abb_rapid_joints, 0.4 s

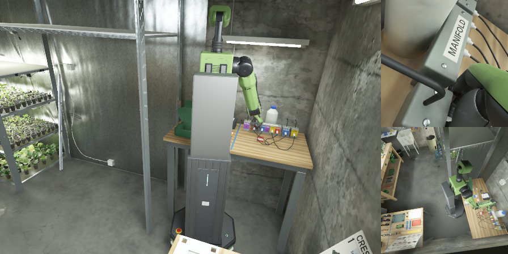R joints 15 21 71 -95 105, 446 -378 927, 8 26 -96, -38 -88 -27, 8, tips 9 36 123, 22 58 126, 5 61 126, -10 43 56. Torso joints 936. Base. Camera -1360 40 1688, 91 6 -40, 8 -100 4
MoveAbsJ [15.3,20.6,71.2,-95.5,105.4], vmax, fine, tool0;
g_MoveTo 8.3;
Set_thumb [9.2,36.3,122.5];
Set_index [22.3,58.2,125.6];
Set_middle [5.3,61.0,125.8];
Set_ring [-9.9,42.8,55.9];
Set_torso [936.0];
Set_base [0.0,0.0,0.0];

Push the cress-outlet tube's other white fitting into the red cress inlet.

MoveAbsJ [17.4,20.6,68.4,-92.9,104.3], vmax, fine, tool0;
g_MoveTo 0.0;
Set_thumb [21.4,79.3,96.6];
Set_index [18.8,32.2,112.6];
Set_middle [4.7,35.1,110.6];
Set_ring [-9.9,42.9,55.9];
Set_base [-0.1,0.0,0.0];
